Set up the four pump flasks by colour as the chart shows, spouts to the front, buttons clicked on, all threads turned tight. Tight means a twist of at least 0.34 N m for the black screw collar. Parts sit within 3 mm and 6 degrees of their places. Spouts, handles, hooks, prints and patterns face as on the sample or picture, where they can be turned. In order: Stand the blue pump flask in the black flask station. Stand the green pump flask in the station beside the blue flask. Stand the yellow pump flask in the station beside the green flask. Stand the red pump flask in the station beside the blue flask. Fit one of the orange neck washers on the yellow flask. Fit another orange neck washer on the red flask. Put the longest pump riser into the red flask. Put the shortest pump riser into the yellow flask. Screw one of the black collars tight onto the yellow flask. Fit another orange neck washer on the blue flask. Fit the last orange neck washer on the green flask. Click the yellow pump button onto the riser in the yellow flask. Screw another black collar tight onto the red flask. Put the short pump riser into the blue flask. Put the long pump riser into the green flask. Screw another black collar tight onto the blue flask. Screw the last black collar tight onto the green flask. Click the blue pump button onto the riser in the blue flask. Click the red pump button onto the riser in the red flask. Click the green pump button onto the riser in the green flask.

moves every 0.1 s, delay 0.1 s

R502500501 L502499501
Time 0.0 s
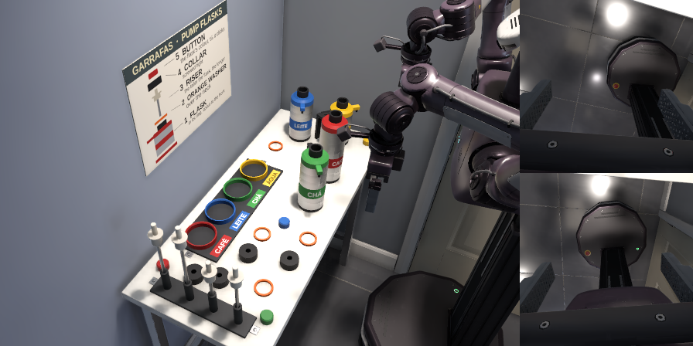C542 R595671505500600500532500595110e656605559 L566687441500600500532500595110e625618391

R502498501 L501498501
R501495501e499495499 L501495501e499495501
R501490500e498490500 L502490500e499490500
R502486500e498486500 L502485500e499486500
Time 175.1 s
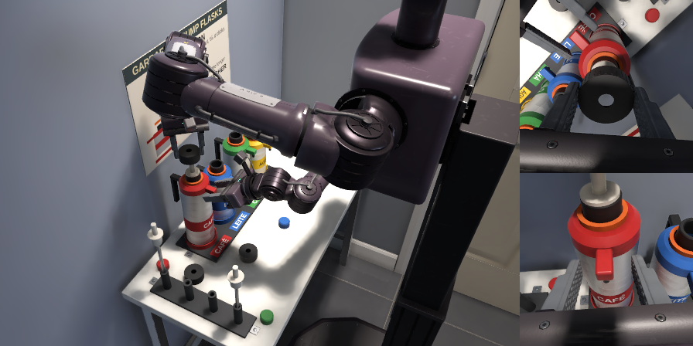C542 R467721477422549539545500589050e573685505 L456693482500600499403500477054e469599413

L502499498
R501499499
hold
hold
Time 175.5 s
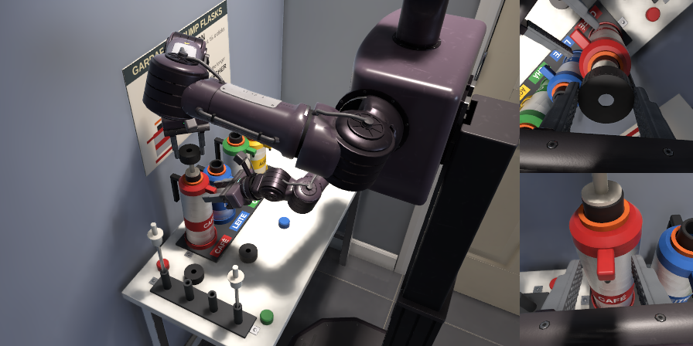C542 R467721477422549539545500589050e573685505 L456693482500600500403500477054e469600413

R501499502 L501500501
R501499502
L502499500
hold
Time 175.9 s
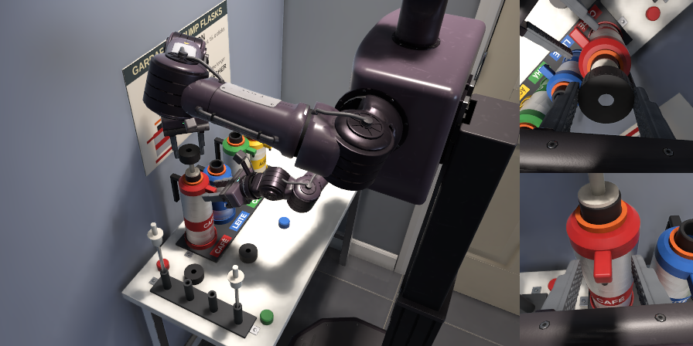C542 R467721478422549539545500589050e573684505 L456693483500600500403500477054e469600413

hold
hold
L502508500
R502499500 L502518500500499500500
L502523500
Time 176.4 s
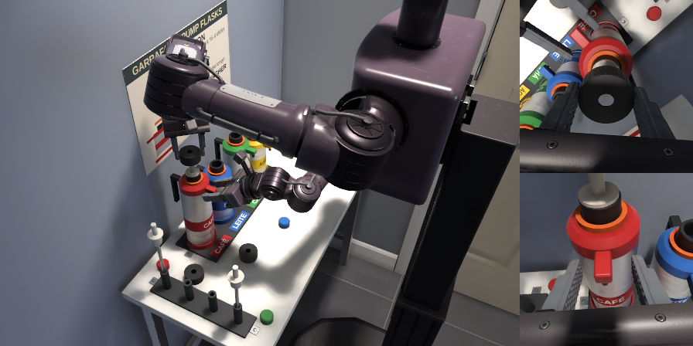C542 R467721477422549539545500589050e573684506 L456696483500600500403500477054e469600413

R502499500500500500460 L501524499
R502499499500500500460 L501520499
R502499499500500500460 L502514499
L502511499
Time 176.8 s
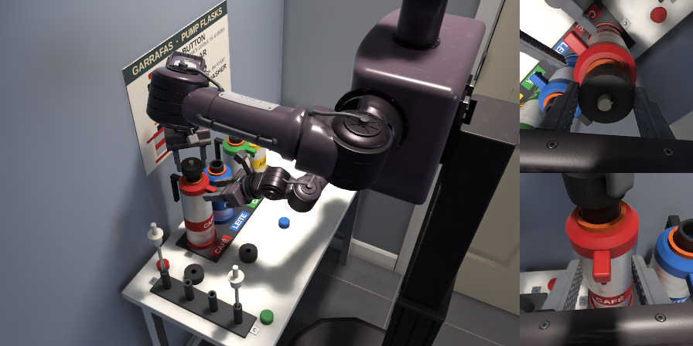C542 R468721478422549539545500589050e573684506 L456705483500600500403500476054e469606415

R501499499500500500460 L502510499
R501499499501500500469 L501506500
hold
L501501499500499500500
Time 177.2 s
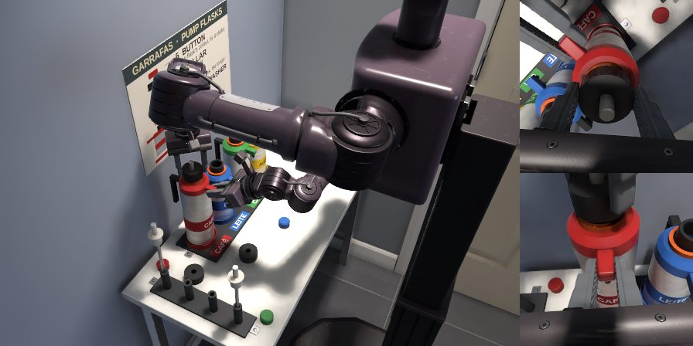C542 R468721477422549539545500589017e573684505 L456709483500600500403500476054e469608416

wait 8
R502499499
hold
hold
L501501499500507500500
L501501499500516500500
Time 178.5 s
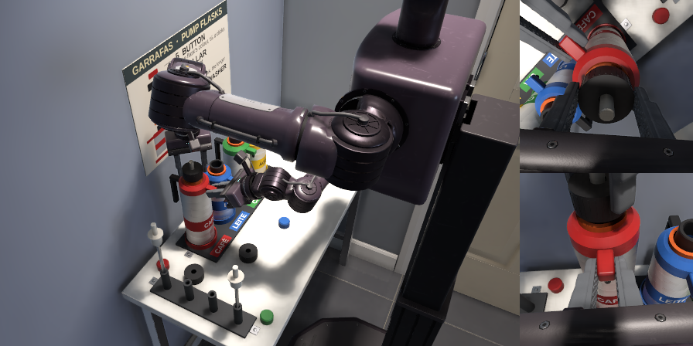C542 R468721477422549539545500589017e573684505 L456709483500600500403500475054e469608416

L501501499500527500500
L500501500500535500500
L500501500500541500500
L500501500500545500500
